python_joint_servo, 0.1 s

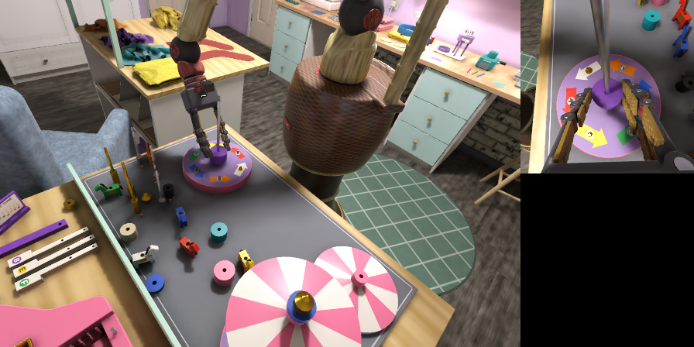R joints 1 26 38 94 50 49 26, 513 150 84, -21 58 -79, 94 34 0, 50. Torso joints 246. Camera 638 780 618, -29 -66 -70, -95 29 12
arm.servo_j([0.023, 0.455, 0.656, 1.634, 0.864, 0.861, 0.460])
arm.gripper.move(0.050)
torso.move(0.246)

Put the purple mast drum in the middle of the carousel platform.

arm.servo_j([0.023, 0.474, 0.662, 1.622, 0.869, 0.852, 0.451])
arm.gripper.move(0.043)
